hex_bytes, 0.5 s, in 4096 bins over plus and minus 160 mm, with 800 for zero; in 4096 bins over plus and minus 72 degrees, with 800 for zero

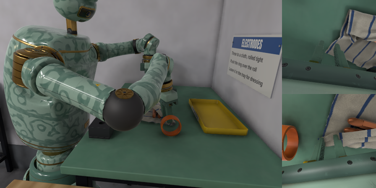R 111 301 660, 19 98 8, -35 -1 94, 23. L 46 241 920, 1 100 0, -2 0 -100, 26. Base. Camera 1184, 1 30 95, 100 -3 0

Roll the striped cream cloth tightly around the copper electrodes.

80C7F98377FE8057FCD51800800800800800800C2B800800800
